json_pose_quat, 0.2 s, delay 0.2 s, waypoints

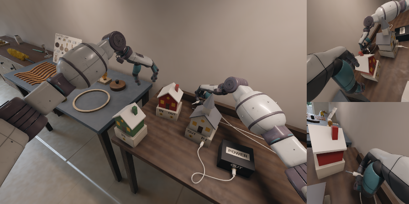R 820 -346 102, 2 28 -96, 97 24 9, 0, tips 23 43 132, 27 70 135, 9 56 78. L 821 -20 279, 5 -9 -99, -27 96 -10, 62, tips 21 -16 153, 30 -99 154, 6 -99 154. Base. Camera 136 -7 701, 76 -6 -64, -8 -100 0
{"right": {"position": [0.820, -0.346, 0.102], "rotation": [0.079, -0.606, -0.782, -0.120], "gripper": 0.000, "thumb": [0.023, 0.043, 0.132], "index": [0.027, 0.070, 0.135], "middle": [0.009, 0.056, 0.078]}, "left": {"position": [0.821, -0.020, 0.279], "rotation": [0.020, -0.135, 0.989, -0.047], "gripper": 0.062, "thumb": [0.021, -0.016, 0.153], "index": [0.030, -0.099, 0.154], "middle": [0.006, -0.099, 0.154]}, "base": [0.000, 0.000, 0.000]}

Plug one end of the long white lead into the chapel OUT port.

{"right": {"position": [0.819, -0.356, 0.182], "rotation": [-0.041, -0.676, -0.731, -0.082], "gripper": 0.001, "thumb": [0.027, 0.061, 0.124], "index": [0.031, 0.054, 0.125], "middle": [0.009, 0.056, 0.079]}, "left": {"position": [0.820, -0.020, 0.279], "rotation": [0.020, -0.133, 0.990, -0.046]}}
